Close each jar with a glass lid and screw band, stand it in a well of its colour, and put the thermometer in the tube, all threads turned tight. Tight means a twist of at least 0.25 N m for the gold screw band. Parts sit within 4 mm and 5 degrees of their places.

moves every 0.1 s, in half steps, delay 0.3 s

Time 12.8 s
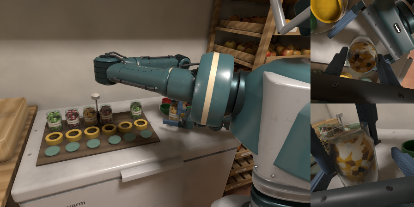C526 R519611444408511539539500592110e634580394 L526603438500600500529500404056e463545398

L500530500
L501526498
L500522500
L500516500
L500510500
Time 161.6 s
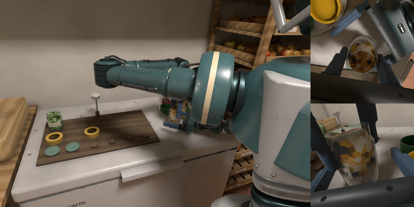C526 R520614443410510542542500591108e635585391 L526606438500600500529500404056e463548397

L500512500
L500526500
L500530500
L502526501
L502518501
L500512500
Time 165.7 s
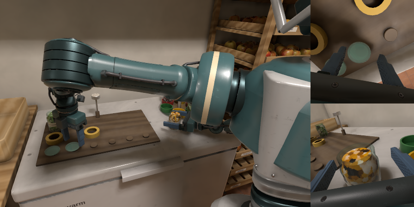C526 R520614443410510542542500591108e635585391 L426615391501600501592500460063e461525335

hold
L502506501
L502514501
L502518501
L502516501
L502512501
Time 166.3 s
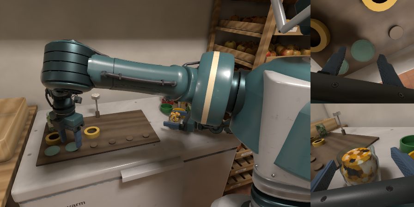C526 R520614443410510542542500591108e635585391 L425617390500600500592500461063e460526335

L500508500
hold
L500502500
L500500500500500500460
L500500500500500500460
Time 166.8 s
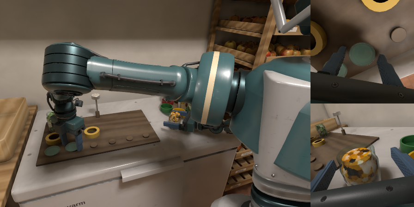C526 R520614443410510542542500591108e635585391 L425620390500600500592500461063e460527336

L500500500500500500460
L500500500500500500490
L500498500500500500490
L502482501500498500490
L508464503500498500490
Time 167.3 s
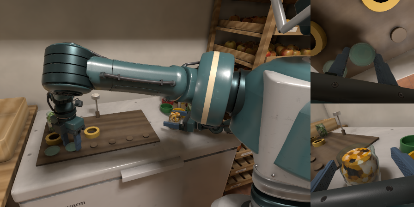C526 R520614443410510542542500591108e635585391 L425620390500600500592500461049e460527336

L526444509498494499500
L546434521498490499500
L568442530500486500500e514468490
L585460537500482500500e510474497
L593476542500480500500
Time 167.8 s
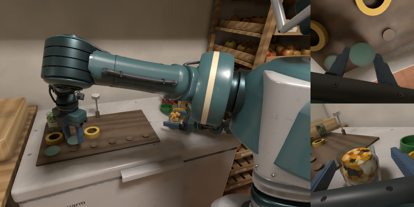C526 R520614443410510542542500591108e635585391 L429611392500600500593500464049e461524334

L595486542500478500500
L596494545501478498500
L596496545501478498500
L597496543501478498500
L597496543501478498500
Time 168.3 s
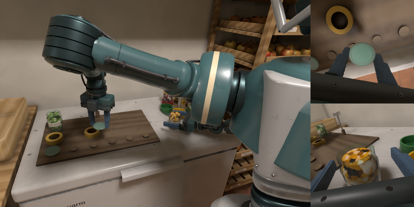C526 R520614443410510542542500591108e635584391 L452603403499600500598501481049e463516336

L597496543501478498500
L597496543501478498500e482524562
L597496543500478500500
L596496545500478500500
L596496545499478497500
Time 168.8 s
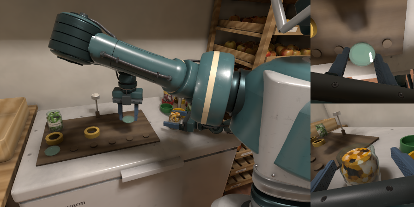C526 R520614443410510542542500591108e635584391 L478602415500600500600500500049e460515348

L595496544501478498500
L597496543500476500500
L595494542500478500500
L591496543501478498500
L581496540501480498500
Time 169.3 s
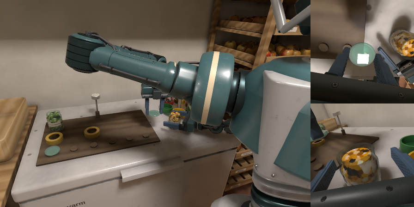C526 R520614443410510542542500591108e635585391 L503601427499600500598501520049e456527370

L562496528500486500500
L540498519500492500500
L520500509
L506500502
hold
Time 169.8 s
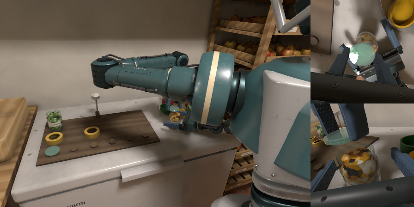C526 R520614443410510542542500591108e635585391 L524600437500600499593501536049e462547395

hold
hold
L500510500
L498520499
L498522499
L500518500
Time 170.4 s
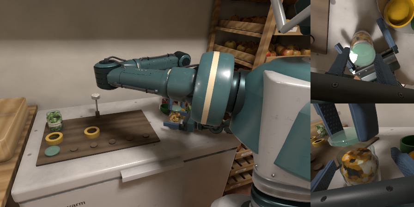C526 R520614443410510542542500591108e635585391 L526600438500600500593500537049e463549398

L500514500
L500510500
hold
L500502500502498501514
hold
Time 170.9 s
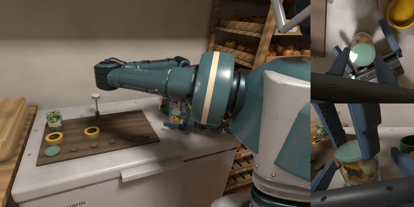C526 R520614443410510542542500591108e635585391 L525605438500600499593500537049e463550397

L500502500
hold
hold
hold
L500496500
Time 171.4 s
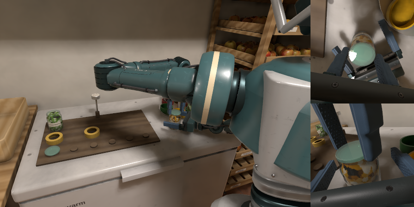C526 R520614443410510542542500591108e635585391 L525605438499600500593500538057e463550397

L496482499
L488466498500498500510
L465460492500492500500
L438466484498486499500
L412484479498482499500
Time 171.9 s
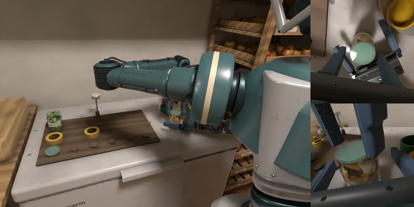C526 R520614443410510542542500591108e635585391 L525603438500600500593500538063e463550397

L400504477500478500500e474420401
L399518475500476500500e486430408
L398524476500476500500
L396526476500478500500
L394526475500478500500
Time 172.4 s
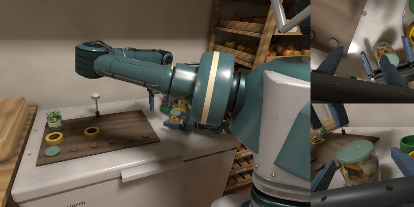C526 R520614443410510542542500591108e635585391 L504598433500600500585500552073e456534379

L396526476500476500500
L394526475499476502500
L396526476499478502500e505490468
L394526475499478502500e503498473
L398524476500476500500
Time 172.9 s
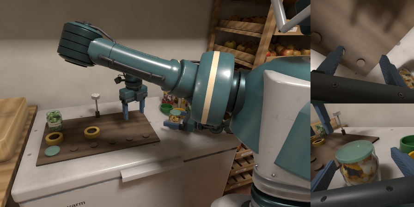C526 R520614443410510542542500591108e635584391 L477605426501600500572499569073e457520361

L398524476500476500500
L400524477500478500500
L410522479499480502500
L433516485499486502500
L457510491499490502500
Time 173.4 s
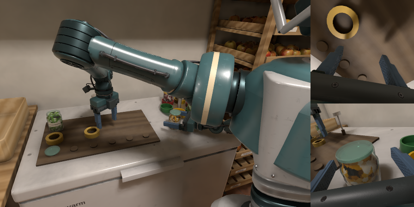C526 R520614443410510542542500591108e635585391 L448612418500600500555500583073e458519355

L480506497
L494502498
L500500500500500500500
hold
R500500500500500500468 L500502500
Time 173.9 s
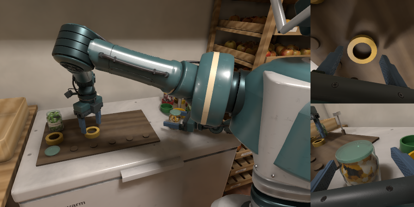C526 R520614443410510542542500591108e635585391 L435615415500600500547500588073e457521355

L500512500
L498524499
L498528499
R500500500500500500461 L500526500
L500518500
L500512500
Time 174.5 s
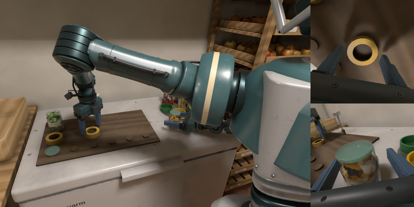C526 R520614443410510542542500591089e635585391 L435617415500600500547500588073e457522356

L500506500
hold
hold
L500500500500500500460
R500500500500500500490 L500500500500500500460
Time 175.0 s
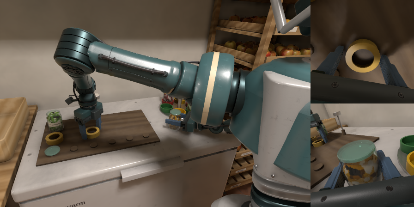C526 R520614443410510542542500591057e635585391 L435622415500600500547500588073e456524358

L500500500500500500460
L500500500500500500460
L500500500500500500490
L500500500500500500490
L502490501500500500490
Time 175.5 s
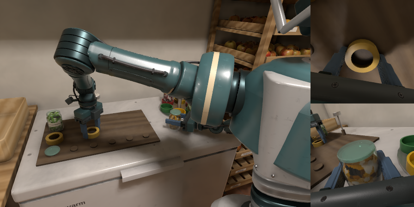C526 R520614443410510542542500591057e635585391 L435622415500600500547500588060e456524358

L504472501
L516450503500496500500
L537430509500492500500
L563430514500486500500
L584444519501480498500e508478488
L598464522499478497500e504486499
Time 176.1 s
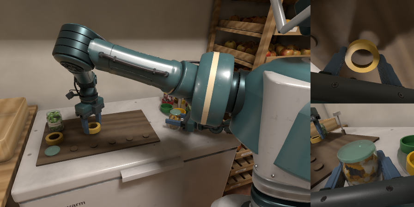C526 R520614443410510542542500591057e635585391 L438614416500600500545500589060e457521356

L606478525498476499500e501492515
L608488526500474500500
L610492526501474498500
L608494524501474498500
L608496524501474498500
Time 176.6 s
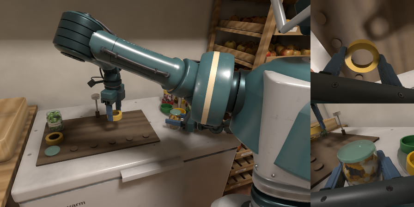C526 R520614443410510542542500591057e635585391 L462603422499600500527501596060e459515354

L608494526501474498500
L610494526500474500500
L608494526500474500500
L608494526501474498500
L603494526501476498500
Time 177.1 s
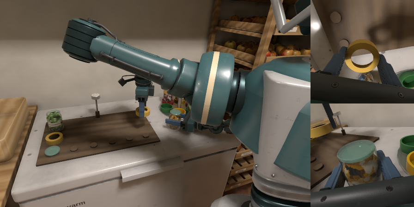C526 R520614443410510542542500591057e635585391 L491601429500600500504500600060e458519366

L601494525500476500500
L584496519500480500500
L560496515501486498500
L535498508501492498500
hold
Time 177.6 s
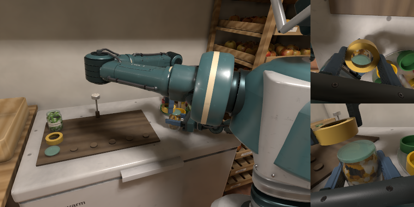C526 R520614443410510542542500591057e635585391 L519600436499600500482500598060e459541389

hold
hold
L500512500
L501522503
L501526503
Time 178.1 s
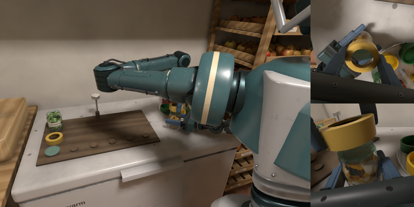C526 R520614443410510542542500591057e635585391 L525599438500600500477500597060e463551397

L502524501
L500516500
L500510500500502500500
L500508500500516500500
L500506500500534500500
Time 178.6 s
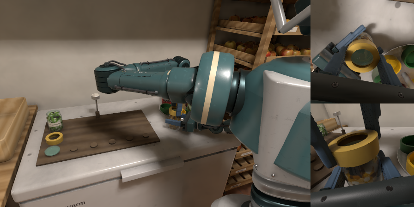C526 R520614443410510542542500591057e635585391 L526605438500600500477500597060e463553397

L500506500500566500500
L500506500502594501500
L500506500502608501500
L500504500502610501500
L500504500502610501500
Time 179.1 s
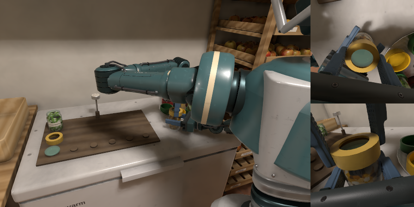C526 R520614443410510542542500591057e635585391 L526606438500600500512500599060e463553397

L500504500502610501500
L500504500502610501500
L500504500500610500500
L500504500500610500500
L500504500500610500500
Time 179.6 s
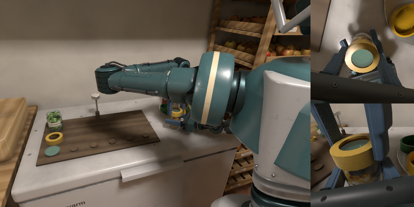C526 R520614443410510542542500591057e635585391 L526606439499600500590501543060e463553398

L500504500500610500500
L498502499502610501500e500490500
L500502500502610501500
L498502499502610501500
L498502499502608501500
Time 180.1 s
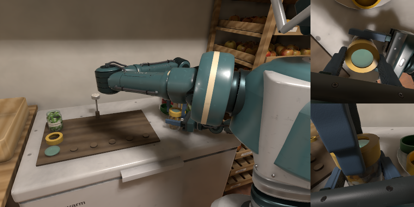C526 R520614443410510542542500591057e635585391 L526606439500600500585500448060e464553398

L498502499502608501500
L500502500502610501500
L500502500502610501500
L500502500502608501500
L500500500502608501500
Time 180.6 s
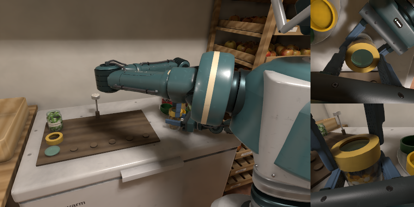C526 R520614443410510542542500591057e635585391 L526606438500600499501499400059e463552397

L499500502503610499500
L499500502503610499500
L500500500503608499500
L500500500503608499500
L500500500503608499500
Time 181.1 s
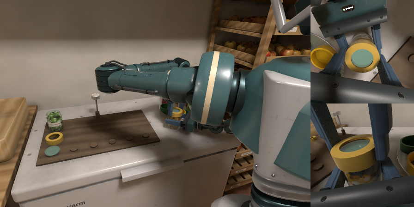C526 R520614443410511542542499591057e635585391 L526606438500600499416499446059e464553398

L500500500501608498500
L500500500500608500500
L500498500500600500500
L500498500500566500500
L500498500501524498514
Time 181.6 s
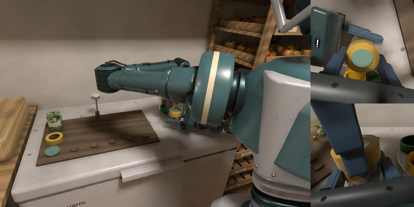C526 R520614443410511542542500591057e635585391 L526606439500600500409500541059e463552397

hold
L500498500500500500500
R500500500
L500502500500498500500
L500502500498484499500
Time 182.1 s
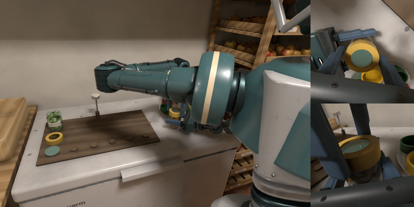C526 R520614443410510542542500591057e635585391 L525606439500600500431500572073e463552397

L501504498498464499500
L500504500500432500500
L500502500500404500500
L500500500498390499500
L500500500498388499500
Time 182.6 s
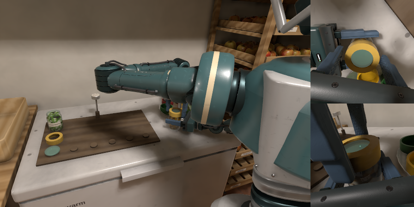C526 R520614443410510542542500591057e635584391 L526607438500600500419500558073e463552397

L500500500500388500500
L500500500500388500500e501492503
L500500500498388499500
L500498500498386499500
L500500500498388499500
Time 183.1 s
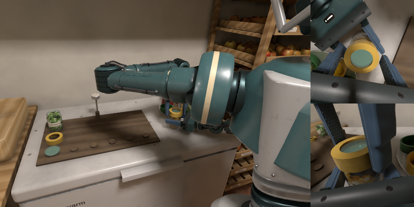C526 R520614443410510542542500591057e635584391 L526607438500600500407500462073e463553397

L502500501500388500500
L500500500500388500500
L500500500498388499500
L500500500498388499500
L500500500498388499500
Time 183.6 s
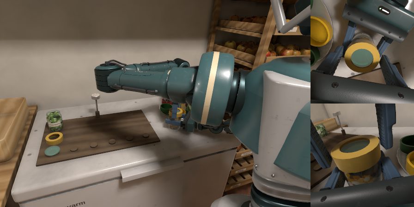C526 R520614443410510542542500591057e635585391 L526607439500600500486500401073e463552397

L500500500498388499500
L500500500498388499500
L500500500500388500500
L500500500500386500500
L500500500498388499500
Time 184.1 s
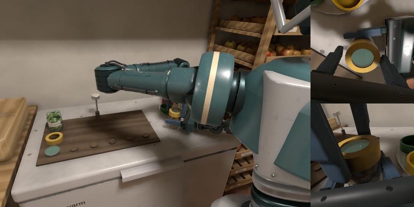C526 R520614443410510542542500591057e635585391 L526607439500600500578500437073e463552397

L500500500498388499500
L500500500498388499500
L500500500500394500500
L500500500500432500500
hold
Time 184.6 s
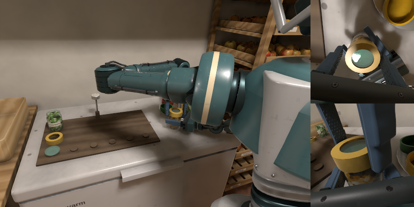C526 R520614443410510542542500591057e635585391 L526607439500600500594500535073e463553397

hold
hold
L500500500500500500460
L500500500500500500460
L500500500500500500460
L500500500500500500460
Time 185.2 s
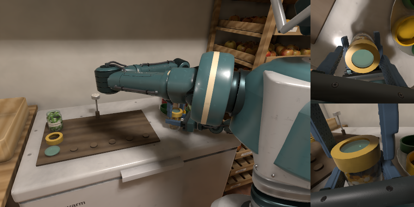C526 R520614443410510542542500591057e635585391 L526607439500600500573500569073e463553397

L500500500500500500490
L500500500500500500490
L500502500500510500490
L500506500500524500500
L500506500500552500500
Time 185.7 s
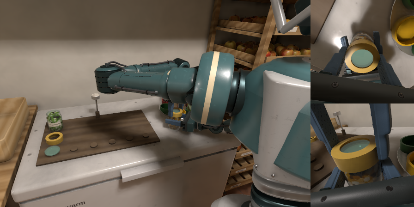C526 R520614443410510541542500591057e635585391 L526607439500600500572500569059e463553397

L500506500502584501500
L500506500502606501500
L500506500502612501500
L498506499502612501500
L498506499502612501500
